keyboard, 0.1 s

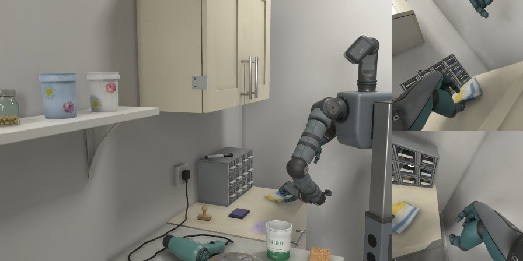R 569 448 1935, -16 98 -8, -47 0 89, 20, tips 15 23 124, 15 71 126, 6 43 75, -10 40 66, -21 39 60. L 411 594 1812, -38 68 63, 35 74 -58, 12, tips 15 -28 125, 15 -65 125, 6 -44 74, -10 -40 66, -22 -39 59. Camera 621, 0 15 99, 100 1 0

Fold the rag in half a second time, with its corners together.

R> x1 L> d2 s3
